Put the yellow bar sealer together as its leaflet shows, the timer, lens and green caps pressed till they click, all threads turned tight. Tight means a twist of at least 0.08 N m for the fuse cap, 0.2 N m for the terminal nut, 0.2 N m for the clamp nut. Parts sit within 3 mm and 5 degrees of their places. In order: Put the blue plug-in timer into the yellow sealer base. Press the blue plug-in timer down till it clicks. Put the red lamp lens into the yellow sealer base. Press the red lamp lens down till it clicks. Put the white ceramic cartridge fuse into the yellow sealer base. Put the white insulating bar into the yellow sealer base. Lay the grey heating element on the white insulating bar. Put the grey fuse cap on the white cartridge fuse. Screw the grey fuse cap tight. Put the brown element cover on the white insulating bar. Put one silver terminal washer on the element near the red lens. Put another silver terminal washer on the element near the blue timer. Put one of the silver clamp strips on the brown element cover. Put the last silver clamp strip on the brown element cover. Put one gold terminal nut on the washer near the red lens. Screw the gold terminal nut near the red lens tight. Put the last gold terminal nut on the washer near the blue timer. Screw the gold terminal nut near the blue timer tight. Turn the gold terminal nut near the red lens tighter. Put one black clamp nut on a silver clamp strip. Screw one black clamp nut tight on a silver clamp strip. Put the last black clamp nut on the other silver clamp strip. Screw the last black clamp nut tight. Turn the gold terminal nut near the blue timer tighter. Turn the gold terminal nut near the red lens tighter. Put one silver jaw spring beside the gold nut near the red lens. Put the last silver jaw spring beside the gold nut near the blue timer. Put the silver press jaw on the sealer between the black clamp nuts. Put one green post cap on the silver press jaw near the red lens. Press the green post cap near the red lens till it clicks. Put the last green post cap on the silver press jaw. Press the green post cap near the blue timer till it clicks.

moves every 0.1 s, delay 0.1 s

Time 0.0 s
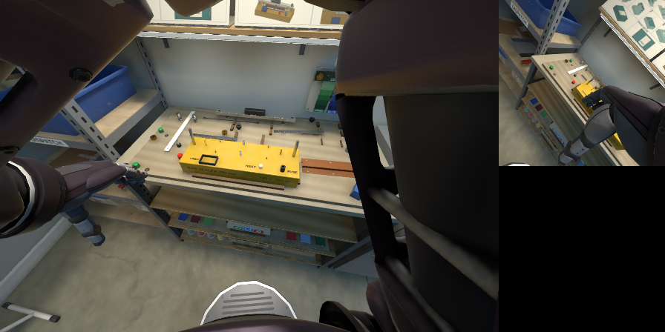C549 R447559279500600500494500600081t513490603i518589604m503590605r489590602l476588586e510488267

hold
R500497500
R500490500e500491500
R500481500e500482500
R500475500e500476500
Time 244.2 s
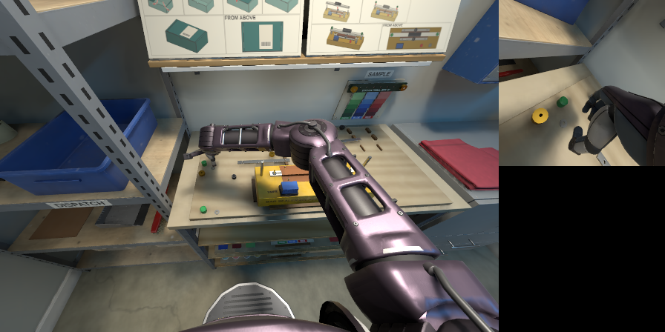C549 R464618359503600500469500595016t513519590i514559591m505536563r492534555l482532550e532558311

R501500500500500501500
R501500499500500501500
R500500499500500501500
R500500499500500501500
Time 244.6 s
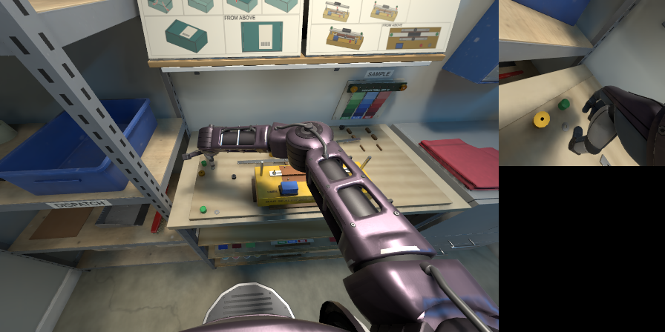C549 R464618359501600501469500595016t513519590i514559591m505536563r492534555l482532550e532558311

R500499499
R500499499500500501500
hold
hold
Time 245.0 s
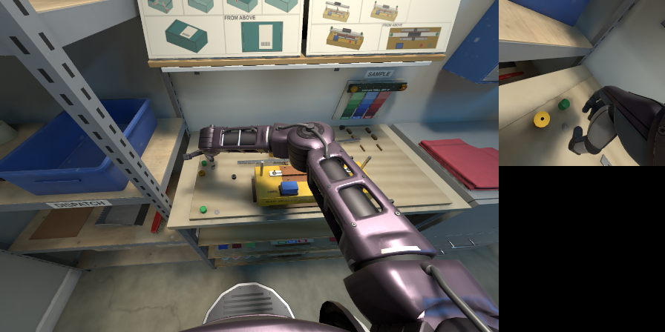C549 R464618359500600500469500595016t513519590i514559591m505536563r492534555l482532550e533558311

R499507499
R499515500e495506499
R500521500
R500522500
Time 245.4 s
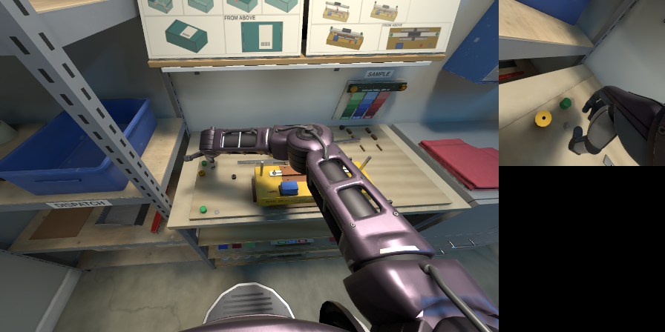C549 R464622360500600500469500595016t513519590i514559591m505536563r492534555l482532550e532560311

R500518499
R500513499
R500509499500500499500
R499507499
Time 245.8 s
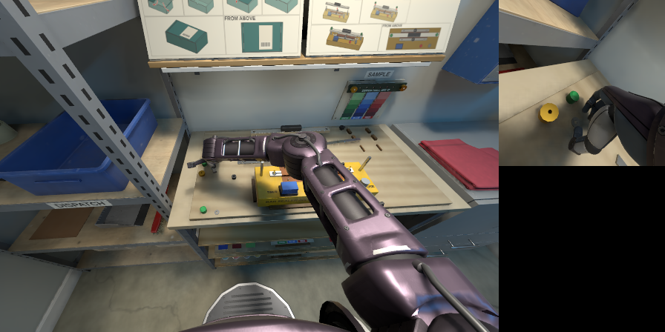C549 R464629360500600500469500595016t513519590i514559591m505536563r492534555l482532550e531564310

hold
hold
hold
hold
hold
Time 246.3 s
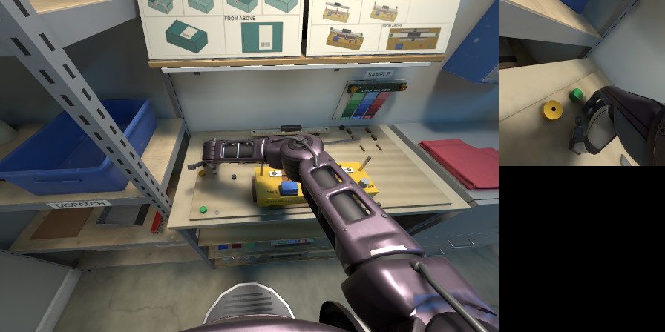C549 R464631360501600500469500595016t513519590i514559591m505536563r492534555l482532550e530565310

R500499499
hold
R501499499
hold
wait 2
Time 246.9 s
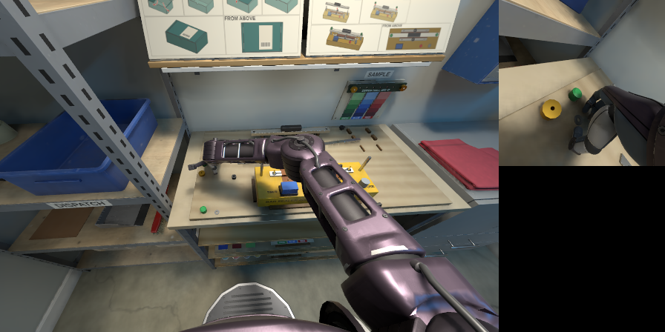C549 R465630360501600500469500595016t513519590i514559591m505536563r492534555l482532550e531565310

hold
R499501498
R498502498
R498503498
R499501499500501501500
hold
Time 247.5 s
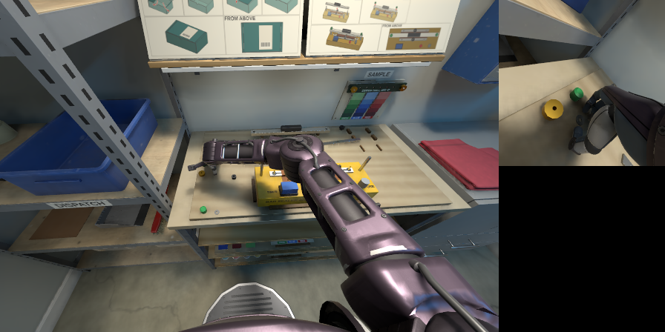C549 R464631360500600500469500595016t513519590i514559591m505536563r492534555l482532550e530566310

R500501499500500500500
Ri500500501
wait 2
Rt501504501i500496501
hold
